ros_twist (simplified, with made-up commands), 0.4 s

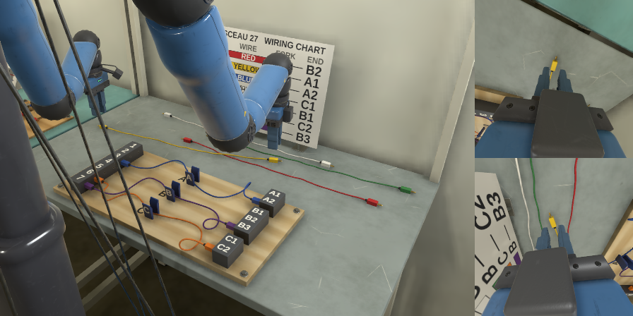R 580 -117 917, 0 -1 -100, -98 -21 0, 20. L 460 468 917, -1 0 -100, 98 20 -1, 20. Base. Camera -378 -611 1534, 71 46 -53, 54 -84 0

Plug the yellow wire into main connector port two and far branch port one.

right_twist: {linear: {x: 0.002, y: 0.002, z: -0.009}, angular: {x: 0.01, y: 0.00, z: 0.03}}
right_gripper: {position: 0.020}
left_twist: {linear: {x: 0.000, y: -0.002, z: -0.009}, angular: {x: 0.00, y: 0.00, z: -0.02}}
left_gripper: {position: 0.020}
cmd_vel: {linear: {x: 0.000, y: 0.000}, angular: {z: 0.000}}
